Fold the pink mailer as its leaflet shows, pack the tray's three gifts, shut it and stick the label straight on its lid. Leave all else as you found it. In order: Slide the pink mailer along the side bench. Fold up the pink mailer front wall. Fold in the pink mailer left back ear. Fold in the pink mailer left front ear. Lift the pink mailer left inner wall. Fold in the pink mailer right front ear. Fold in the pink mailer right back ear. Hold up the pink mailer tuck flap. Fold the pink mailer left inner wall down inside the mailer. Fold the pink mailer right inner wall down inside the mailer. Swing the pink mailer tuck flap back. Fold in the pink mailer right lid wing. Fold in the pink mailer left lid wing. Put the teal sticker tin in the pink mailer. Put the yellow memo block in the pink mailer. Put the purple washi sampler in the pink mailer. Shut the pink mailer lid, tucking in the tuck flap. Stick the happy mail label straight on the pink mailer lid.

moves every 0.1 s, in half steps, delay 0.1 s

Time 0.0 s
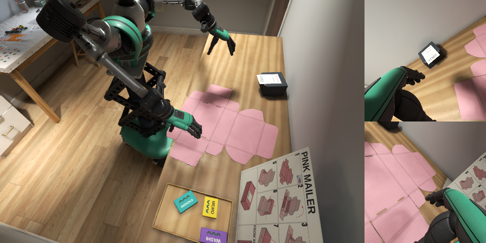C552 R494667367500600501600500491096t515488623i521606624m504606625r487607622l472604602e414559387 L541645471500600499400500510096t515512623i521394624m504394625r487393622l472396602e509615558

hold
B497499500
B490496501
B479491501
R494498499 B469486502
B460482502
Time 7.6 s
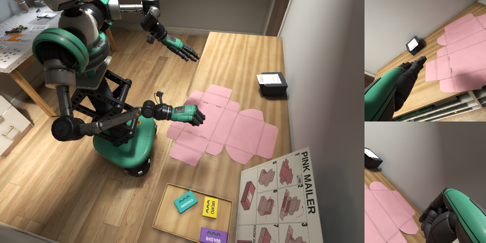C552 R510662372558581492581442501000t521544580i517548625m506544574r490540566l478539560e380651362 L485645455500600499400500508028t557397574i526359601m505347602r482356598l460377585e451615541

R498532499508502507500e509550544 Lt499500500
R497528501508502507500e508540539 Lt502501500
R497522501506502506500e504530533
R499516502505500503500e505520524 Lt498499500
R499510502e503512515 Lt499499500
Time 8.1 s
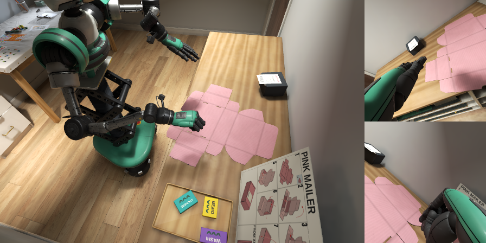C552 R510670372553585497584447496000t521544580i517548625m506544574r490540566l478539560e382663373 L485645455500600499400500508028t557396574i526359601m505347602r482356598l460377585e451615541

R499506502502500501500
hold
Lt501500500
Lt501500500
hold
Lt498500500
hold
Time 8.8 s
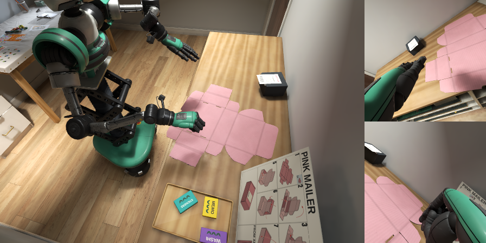C552 R510671372553585498585447496000t521544580i517548625m506544574r490540566l478539560e382664375 L485645455500600499400500508028t557396574i526359600m505347602r482356598l460377585e451615541

Lt499500500e499524495
Le496554484
L498500499e490576473
Le486580469
L498500499e481578464
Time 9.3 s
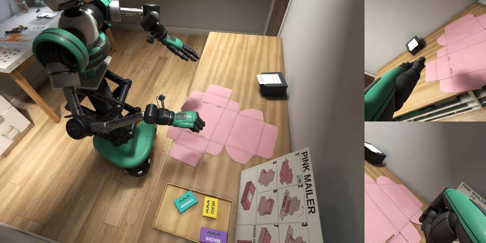C552 R510671372553585498585447496000t521544580i517548625m506544574r490540566l478539560e382664374 L485645455500600499400500508028t555396574i526359600m505347602r482356598l460377585e450624539

Le478574462
Le474570457
Le475556460
hold
hold
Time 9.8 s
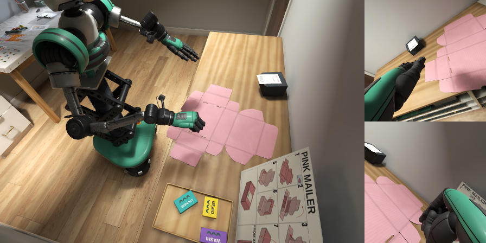C552 R510671372553585498585447496000t521544580i517548625m506544574r490540566l478539560e382664374 L485645455500600499400500508028t555396574i526359600m505347602r482355598l460377585e444641529

hold
R500514500 L506510497499502497500e501496510
R498534499 L517524491499506495500e506490522
R498560499 L531546486498510492500e506486533
R498578499 L543564481497514489500e503496532
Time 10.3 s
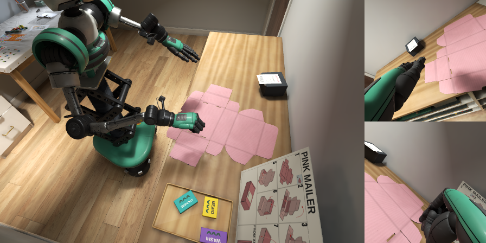C552 R510673372553585498585447496000t521544580i517548625m506544574r490540566l478539560e382665375 L486647454501600499400502509028t555396574i526359600m505347602r482355598l460377585e444641530

R500580500 L551578479497516489500e494512522
R499574502 L555586476496518486500e489524512
R500550500498500499500 L557588473495518485500e485526505
R497532501 L559586474495518485500
R498514499 L559588474495518485500
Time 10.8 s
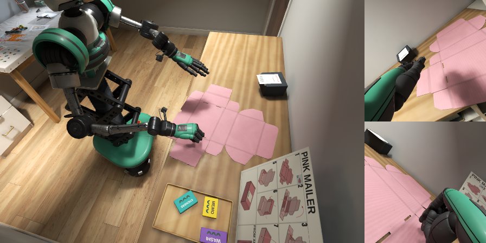C552 R510691372553585498585447496000t521544580i517548625m506544574r490540566l478539560e380668378 L499666449511599496403512522028t555396574i526359600m505347602r482355598l460377585e443644535

L559588474496518484500
L558588471494518483500
L557588473494518483500
L551586476495518485500
L544580479495516488500
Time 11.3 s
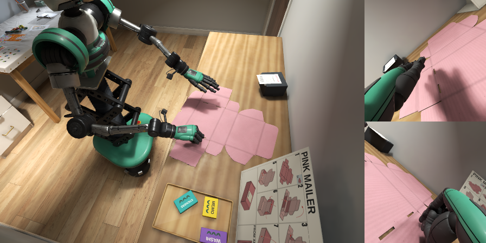C552 R509693372553585497585447496000t521544580i517548625m506544574r490540566l478539560e379668378 L515688442522597490410524536028t555396574i526359600m505347602r482355598l460377585e440649531

L530570485496510491500e495506469
L517560491499506495500e494506474
L507542495
L501526498
L500510500
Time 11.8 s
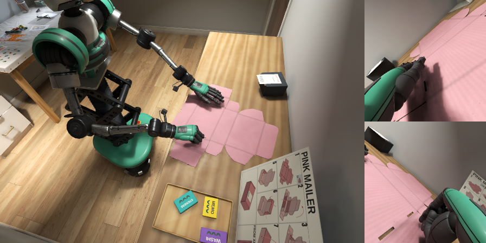C552 R509693372553585497585447496000t521544580i517548625m506544574r490540566l478539560e379668378 L522704438527595486415530543028t555396574i526359600m505347602r482355598l460377585e438651523

hold
L500500500
L500500500
hold
R500502500 L500504500
R498510499 L502512501
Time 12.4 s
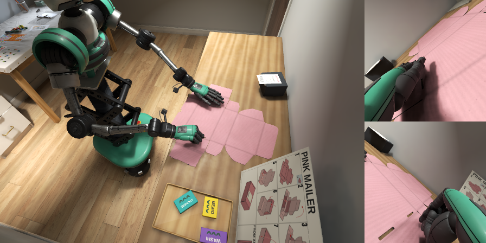C552 R509693372553585497585447496000t521544580i517548625m506544574r490540566l478539560e379668378 L522706438527595486415530543028t555396574i526359600m505347602r482355598l460377585e438651523

R499516497 L503518502
R499520497 L501520503
R501516498 L499516502
R501514503i500499500 L499514502500500500500i500499498m500501501
R502514501 Li500499498m500501502
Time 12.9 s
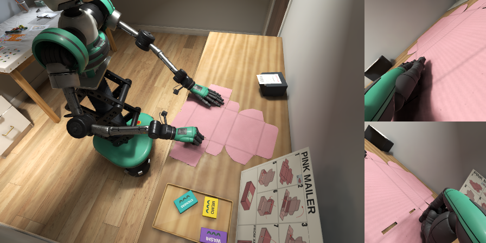C552 R509695371554584497584446496000t521544580i517548625m506544574r490540566l478539560e379668378 L522709438528595486415531543030t555396574i526357598m504346600r482355597l460377585e437652522

R502514501501500503500
R502512501 Li501500498
Li501500498
Li501503502
Li501500498r501501501
Li501500497
L499508502i502499496
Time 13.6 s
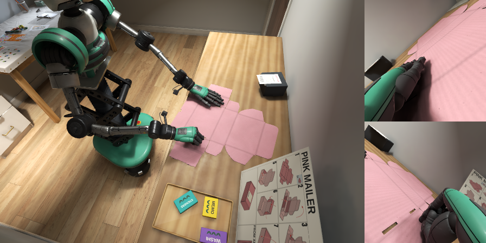C552 R509696371554584497584446496000t521544580i517548625m506544574r490540566l478539560e380668379 L522709438529595485416532543030t555396574i526357598m504345601r482355597l460377585e437652521

R497512505 L494508506i501499496
R491512511 L488508509i501498495
R483512522 L475508516i500499500r500501502
R476512530 L465506521i499499501
R469512538 L456506528i499502505m501504504r500502503
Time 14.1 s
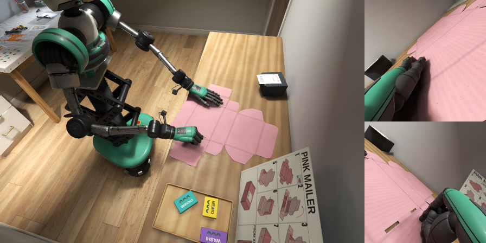C552 R508696373554584497584446496000t521544580i517550625m506544574r490540566l478539560e378669380 L520710440528595485415532543032t555396574i528354592m504344599r483354595l460377585e436654524

R467512541 L454504529m501505505r500502502
R465512540i501495498 L452506528m501506506
R465514540i501494498 L452506528i500502502m501506507
R465514540 L452506528i500502502m501506506r500503504
R465514540i501494498 L452506528i500502503m501506506
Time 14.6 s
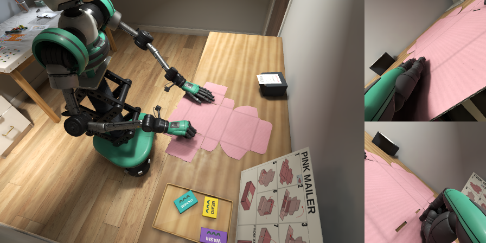C552 R501696381554584497584446496000t521544580i517550625m506544574r490540566l478539560e370673386 L509710446529595485416532543031t555396574i527355595m504345600r482354596l460377585e432659537

R468516539i501493498 L452506528m501506507
R470516536 L452506528m501505506
R477516528 L452508528i500501501r501503503
R485516519i501492497 L452508528m501506507r501504503
R491514511 L455506527r501503503
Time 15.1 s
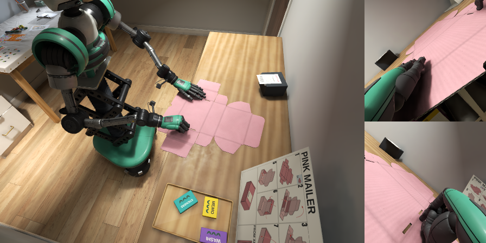C552 R493696389554584496584446496000t521544580i517551625m506544574r490540566l478539560e363676393 L497709453529595485416533543030t555396574i527356597m504346601r482355598l460377585e425663549

Ri502491497 L458506524r500502501
L467506521i500501501r500501502
R499514502 L478508515i500501500r500501501
R499512502i501490496 L489508507i500500499
Ri501490496 Li500500499r500501501
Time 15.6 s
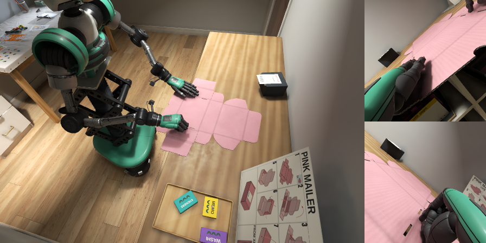C552 R493696390554584497584446496000t521544580i518550625m506544574r490540566l478539560e363676393 L489709458529595485416532543029t555396574i527357597m505347602r483356598l460377585e421664555

L496508502m499506506r500501501
Ri502490496
Li500500501r500501501
R495514504i502489496 L495508504
R490514510 L490508506
R481512517 L482508508
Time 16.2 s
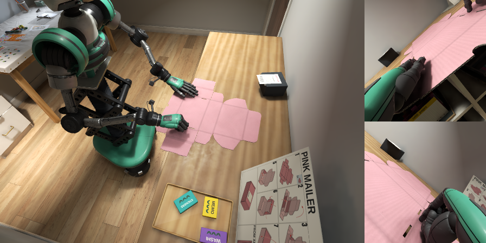C552 R493696390554584497584446496000t521544580i517549625m506544574r490540566l478539560e363676393 L488709458529595485416532543030t555396574i527356596m504346601r482356598l460377585e421664555

R474512525 L473508507r500500501
R473514526 L465508510m500507507
R477514524 L457508510
R484514516 L456506512m503507507
L457506510r500501500
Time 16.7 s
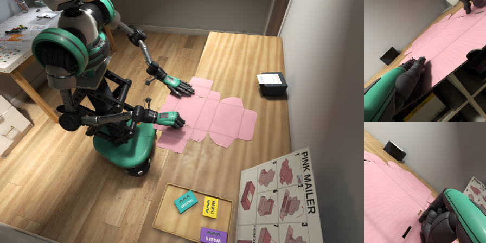C552 R488696394554584496584446496000t521544580i518547624m506544574r490540566l478539560e358677397 L482709460529595485415533542030t555396574i526356597m501347601r482355598l460377585e417665558

L466506508m504507507
Ri501493497 L474508506m504507507r500501500
R498514503 L482508503m504507507r500499499
L490508501m504506507r501499498
Lr501499498
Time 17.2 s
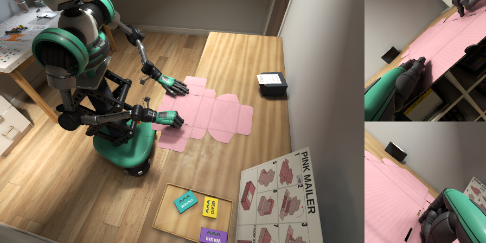C552 R487696395554584497584446496000t521544580i518546624m506544574r490540566l478539560e357677397 L475709462529595485416533542029t555396574i527357597m504348602r482356599l460377585e413666561

Lr501499498
Lm503506507r500499497
R499512502 L497506501r500499497
R499504502 L497496501m503506506r500498495
R499496502 L497482501m503505505r500497494
R502484501i500497499 L497462501m503505505r500496494
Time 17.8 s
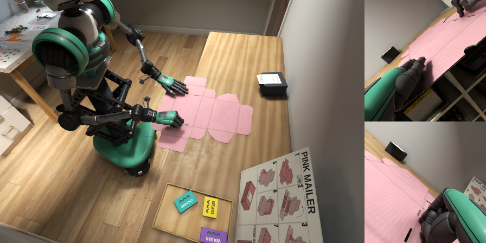C552 R487695396553585497585447496000t521543580i518544623m506544574r490540566l478539560e357677397 L475708462529595486415532542029t555396574i527357597m505348604r482355597l460377585e413666561

R505472499502498504500i500499499 L492446502502502504500m502504504r500500501
R516472496506494510500i499502501 L471444506503508506500m499497497r500502504
R526482494509490517500i499504501 L446454510507514511500m497495494r500503504e512476528
R536494493513486526500i499505502 L423464514510520515500e506474533
R543500493515484530500i500502501 L409470514512524516500m498497497e502476533
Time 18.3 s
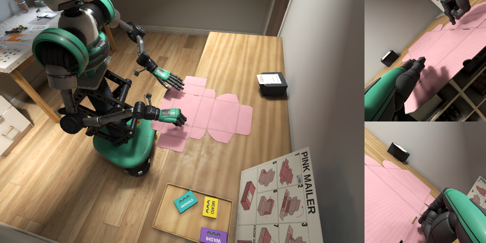C552 R490691395546589503589454498000t521543580i518545623m506544574r490540566l478539560e362675391 L467697464523597487417526549029t555396574i527357597m505349604r482355597l460377585e416663565

R546502492514482531500 L400474517512524519500e496480530
R543504493515482530500i500501500 L399480516512524519500e498484524
R544502491515484530500 L403492511510520515500
R546504492517484531500 L409510506509516512500m500500499
R546502492514484531500 L429536499507510508500
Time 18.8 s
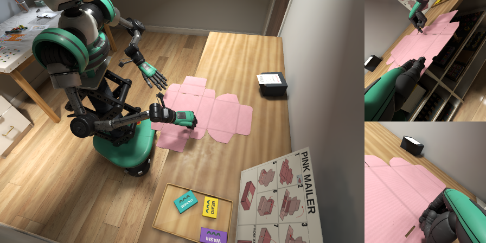C552 R502692394517596522598481508000t521544580i518547624m506544574r490540566l478539560e388666379 L440693468507600494426509567030t555396574i527357597m504347602r482355597l460377585e414659572

R545504494515484530500 L452558491m500500499
R541506493513484526500 L476574486501500503500
R534512497512486523500 L490578485
R521520496507492516500 L497566489e490514490
R510528499 L498546492498498499500e495508493
